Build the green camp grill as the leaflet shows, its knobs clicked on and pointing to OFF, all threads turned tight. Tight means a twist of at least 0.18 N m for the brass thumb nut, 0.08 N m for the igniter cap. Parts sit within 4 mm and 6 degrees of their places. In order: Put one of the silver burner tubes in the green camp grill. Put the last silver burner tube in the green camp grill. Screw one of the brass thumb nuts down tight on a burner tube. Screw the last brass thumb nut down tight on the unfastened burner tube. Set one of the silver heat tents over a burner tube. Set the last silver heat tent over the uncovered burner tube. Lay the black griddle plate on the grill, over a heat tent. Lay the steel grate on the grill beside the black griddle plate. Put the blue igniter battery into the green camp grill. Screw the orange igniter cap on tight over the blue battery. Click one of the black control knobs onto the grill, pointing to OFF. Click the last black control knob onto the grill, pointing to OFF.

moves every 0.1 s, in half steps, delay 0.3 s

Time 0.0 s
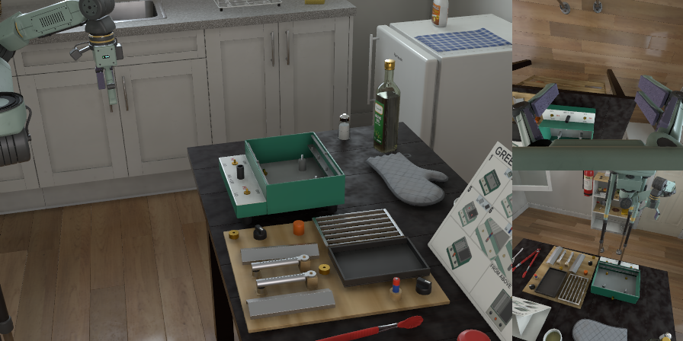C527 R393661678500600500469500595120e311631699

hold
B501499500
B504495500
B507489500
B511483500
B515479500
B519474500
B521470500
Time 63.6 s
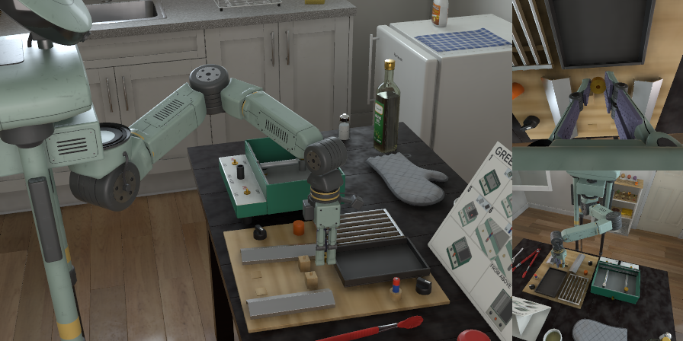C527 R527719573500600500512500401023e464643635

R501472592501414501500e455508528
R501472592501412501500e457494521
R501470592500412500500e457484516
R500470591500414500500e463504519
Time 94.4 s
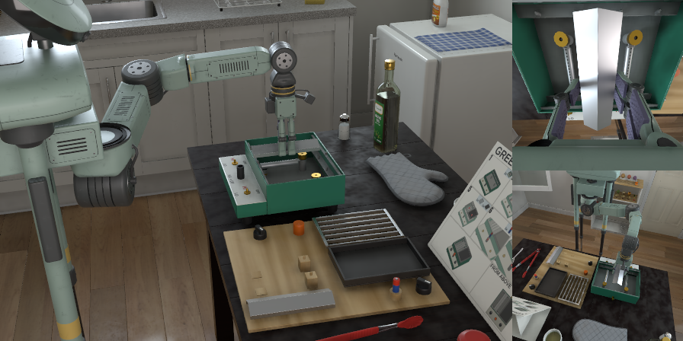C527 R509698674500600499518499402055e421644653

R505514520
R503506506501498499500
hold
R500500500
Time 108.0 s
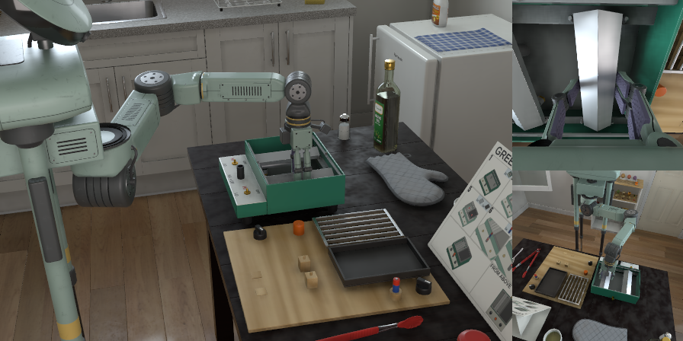C527 R517712654499600500521500402063e427651654

R500474500
R500446497500504500460
R506432483500516500460
R512440464500534500460
R523462437500558500460
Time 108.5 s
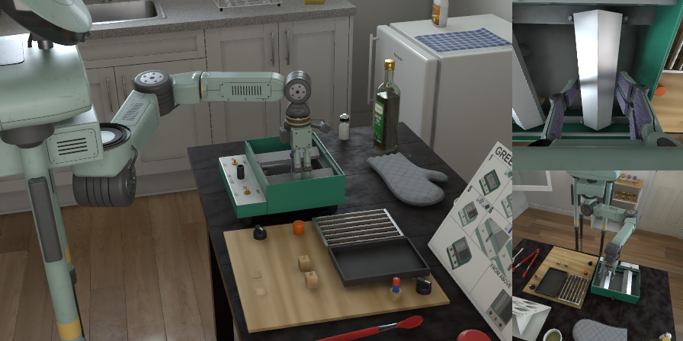C527 R517710654499600500521500402064e427650654

R531488416500578500466
R537500405500590500500e545518493
R535502406500590500500e551518490
R535506403500590500500
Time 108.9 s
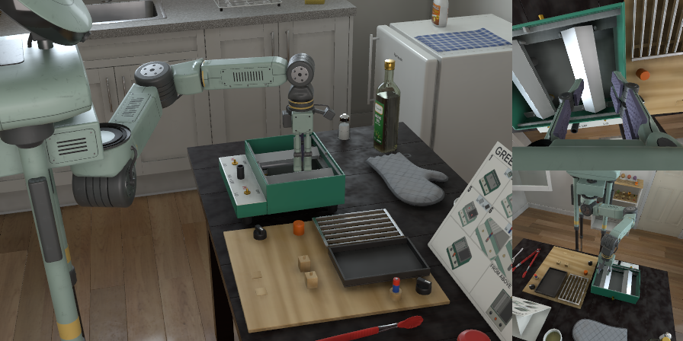C527 R520698647500600500496500400041e430645652

R535510403500590500500
R535516403499590499500
R537516405499592499500
R537518405500592500500
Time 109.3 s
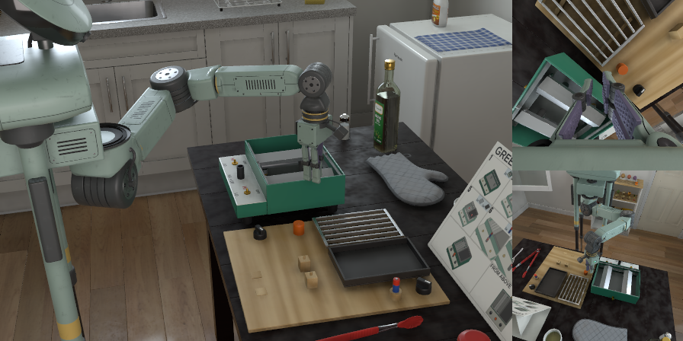C527 R527699627500600501436500423016e441648650

R535516406500590500500
R533518406500588500500
R534518405499590499500
R535518403499592499500
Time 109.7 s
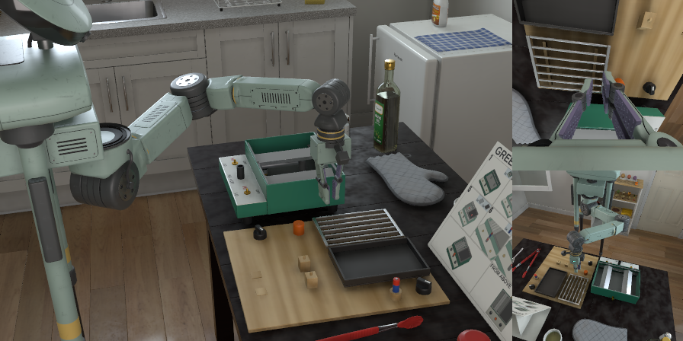C527 R535702606500600501402500481016e454651645

R537516405500592500500
R535516403500592500500
R535516406499588499500
R531516416499580499500
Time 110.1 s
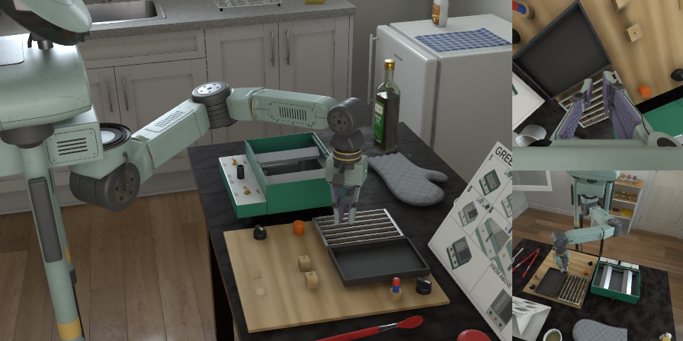C527 R542706586500600500411500545016e467654636

R526516426500572500500
R519520447500550500500
R511526471499528499500
R505518490499512499500
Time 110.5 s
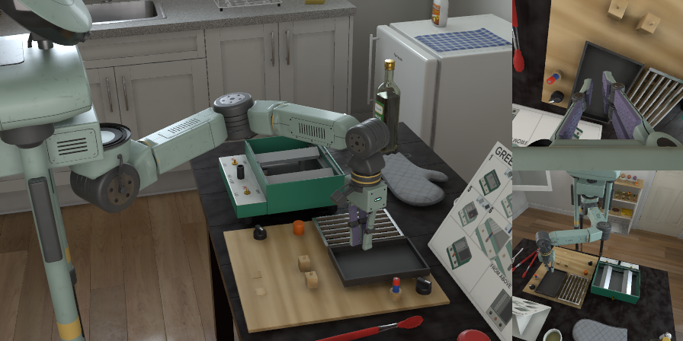C527 R549709566500600500456500590016e480657624

hold
hold
hold
R500500500
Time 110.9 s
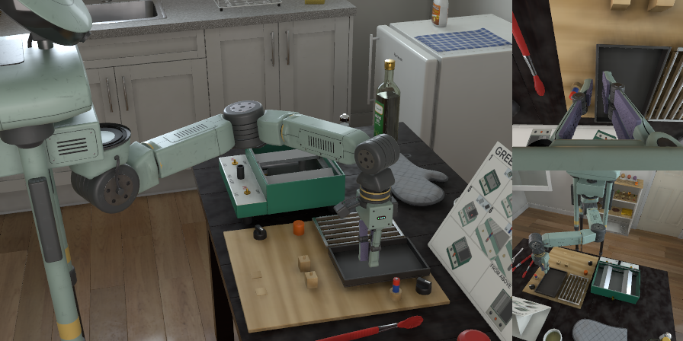C527 R551714558500600500481500598016e485659618

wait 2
R523514504500502500500
R545528507
R548538507500502500500
R538538505
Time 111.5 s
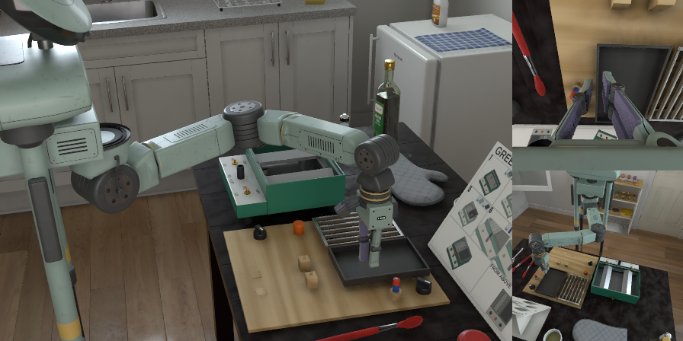C527 R552714558500600500481500598016e484659618

R521538502
R507536502
R501526501
hold
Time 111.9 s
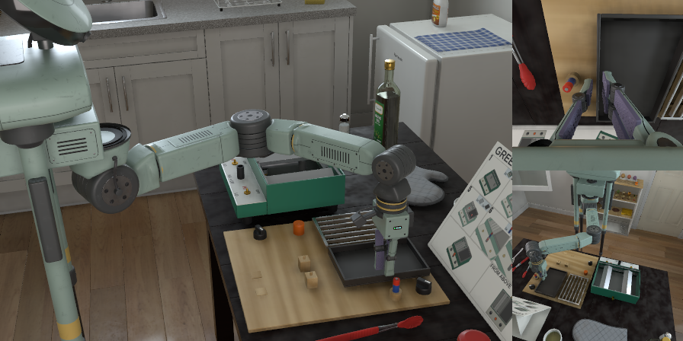C527 R561721559500600500482500598016e488663613

hold
R499498499500500500484
hold
R500500500
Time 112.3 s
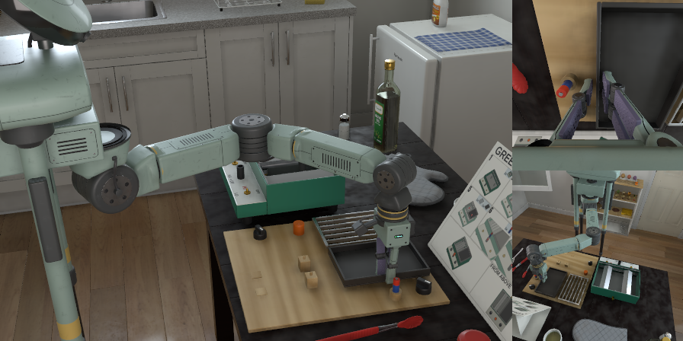C527 R561726559500600500482500598016e488665613

hold
hold
hold
hold
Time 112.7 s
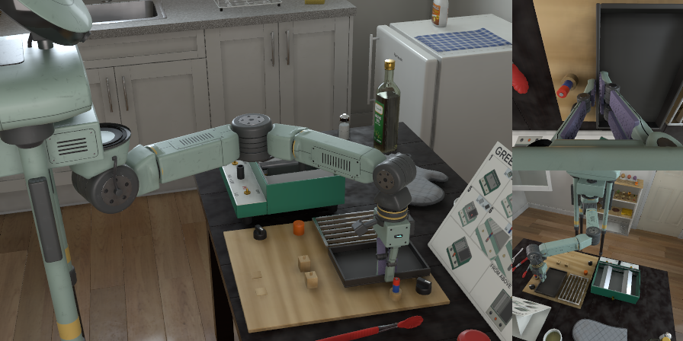C527 R561726559500600500483500598005e488665613

hold
hold
hold
R500478500
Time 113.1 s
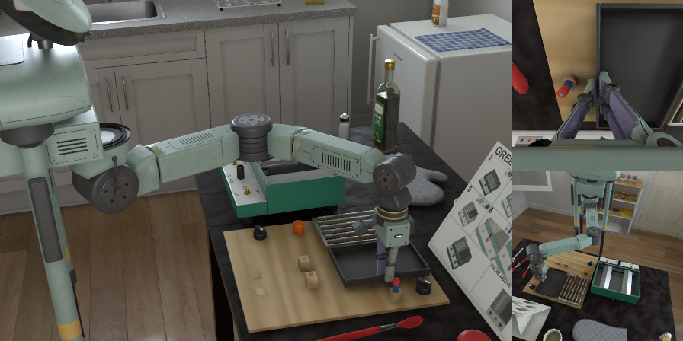C527 R561726559500600500483500598005e488665613

R499454501500498500500
R493430513500490500500
R484420526503478500500
R470428553503454500500
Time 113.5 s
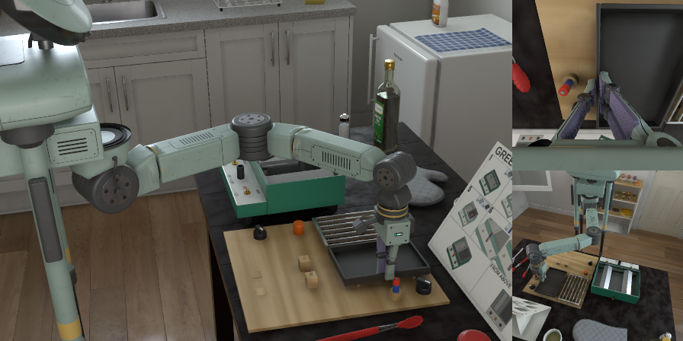C527 R561723559500600499482501598005e488665613

R455446578501434501500e454480559
R451458590501426501500e441484569
R449458595501422501500
R450458593501422501500
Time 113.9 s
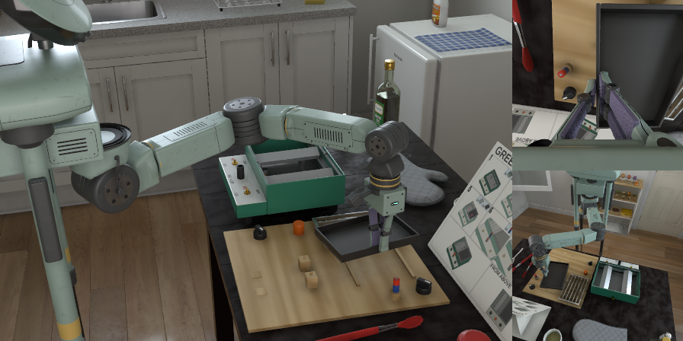C527 R557709567501600500458501591005e485657618

R452458592500424503500
R453466596501420504500
R455476598501420504500
R454486600501418501500
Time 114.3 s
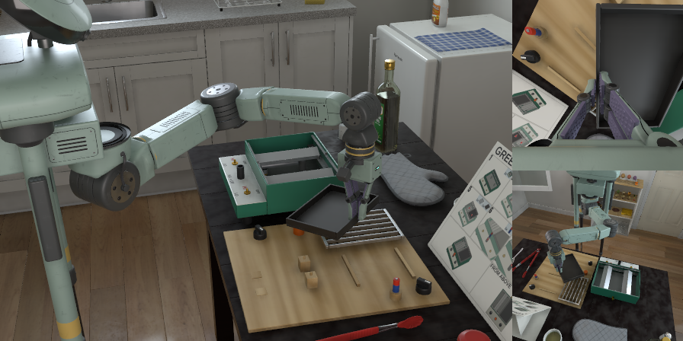C527 R546700587502600499415502553005e471653633

R454492600501418501500
R456494605500416503500
R457494601500418503500
R459496602500418503500
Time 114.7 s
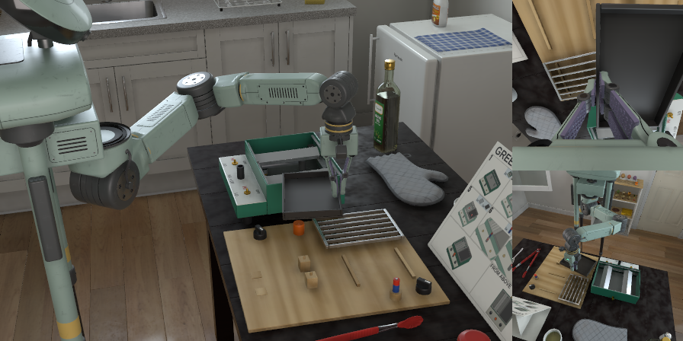C527 R537696608502600500400502495005e456649643

R460496601500418503500
R462496602498418504500
R461494605498418504500
R463494604500420503500
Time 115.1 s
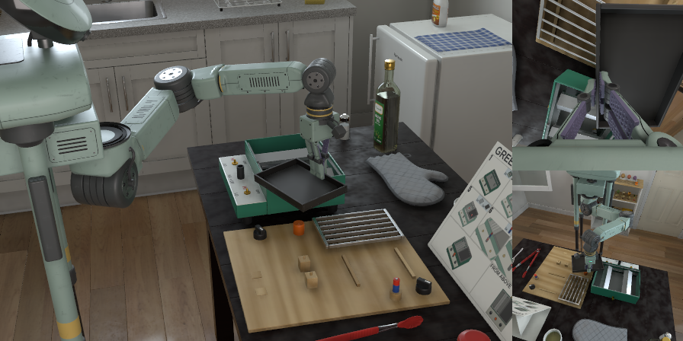C527 R528695630501600500421501438005e442647649

R462494602501418501500
R465496597500422500500
R468498585499432501500
R477508560499452501500
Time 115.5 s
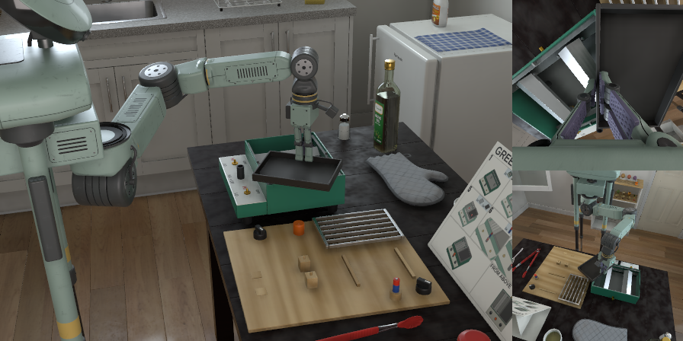C527 R520695653500600500473500404005e432646652

R486516538500470500500
R497512514500488500500
hold
hold
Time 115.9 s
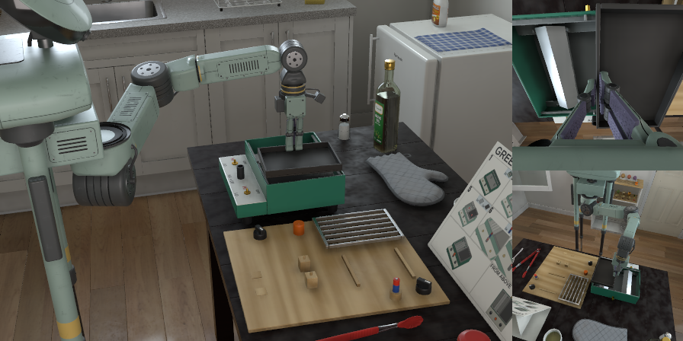C527 R515696669499600500517500401005e427645653

R499496499
hold
R499496499497500497500
hold
hold
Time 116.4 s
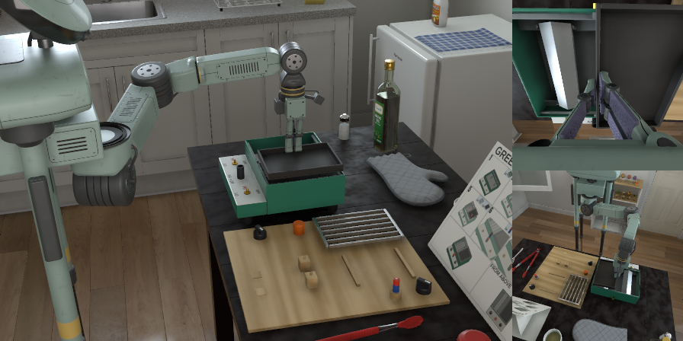C527 R514697670499600501520501402005e427646653

R500498500497500500500
hold
hold
hold
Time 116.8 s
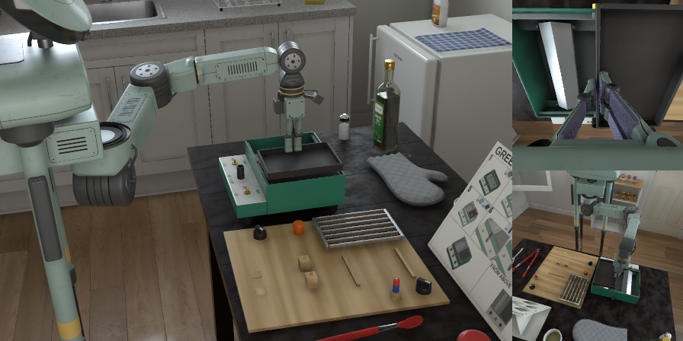C527 R514697670500600500520500402005e426646653

R499506499496500498500
R499514499493500498500
R497518500493500498500
R499516501
R500514500
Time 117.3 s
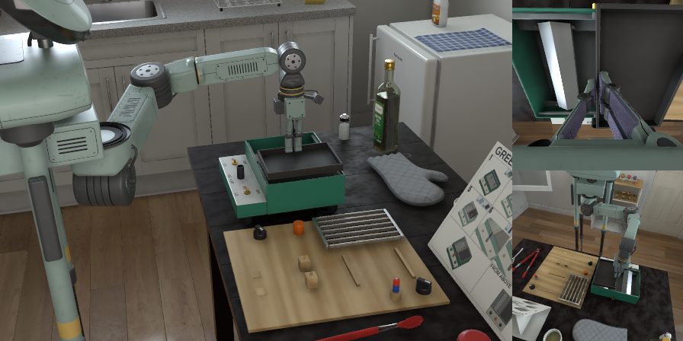C527 R514698670500600499520499402005e426646653

R499514499
R499508499
hold
R500502500
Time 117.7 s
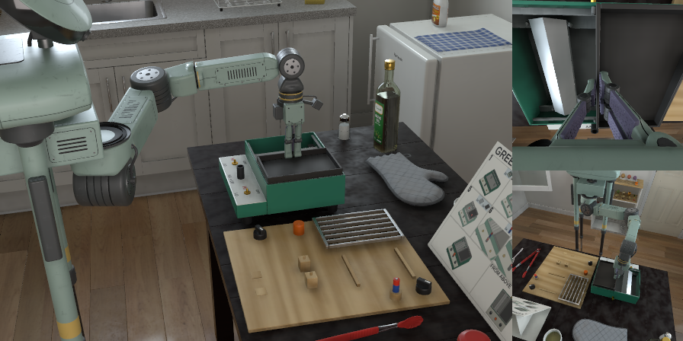C527 R514702670501600497520497402005e425649654

hold
R500504500499500499510
R500504500499500499508
hold
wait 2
